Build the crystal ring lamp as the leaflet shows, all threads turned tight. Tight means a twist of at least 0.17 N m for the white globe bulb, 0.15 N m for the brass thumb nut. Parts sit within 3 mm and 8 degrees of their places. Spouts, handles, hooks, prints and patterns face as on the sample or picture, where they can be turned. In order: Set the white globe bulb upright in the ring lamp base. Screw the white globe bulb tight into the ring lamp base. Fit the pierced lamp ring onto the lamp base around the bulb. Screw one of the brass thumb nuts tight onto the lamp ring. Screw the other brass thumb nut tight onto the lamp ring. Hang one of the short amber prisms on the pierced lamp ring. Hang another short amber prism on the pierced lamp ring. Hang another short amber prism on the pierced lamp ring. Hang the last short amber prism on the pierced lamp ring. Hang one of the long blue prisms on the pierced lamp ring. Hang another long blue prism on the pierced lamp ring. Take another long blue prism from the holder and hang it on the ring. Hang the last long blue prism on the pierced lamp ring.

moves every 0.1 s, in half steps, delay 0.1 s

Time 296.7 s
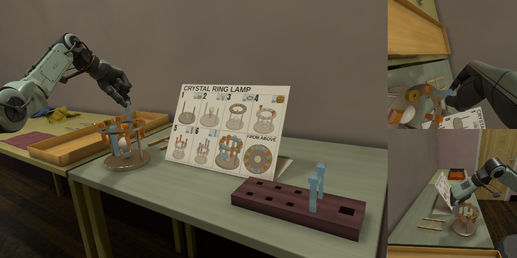C517 R432550505551585489520500598005t520539648i521573650m509554576r486551567e388528401

R500538500
R500528500t502507498i501494498
R500522500t500502499i500498499
R500516500t500499500i500501500
R500508500
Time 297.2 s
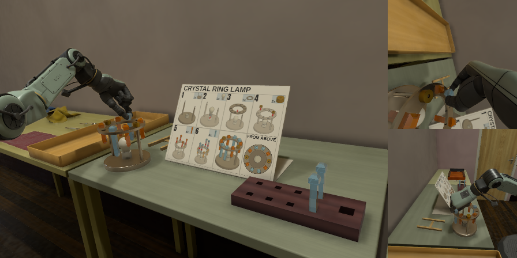C517 R432560505551585489520500598006t520539648i521573650m509554576r486551567e388531399

Rt500499500i500501500
Rt500499500i500501500
Rt500497500i500503500
hold
R501496499m500500502r500499502
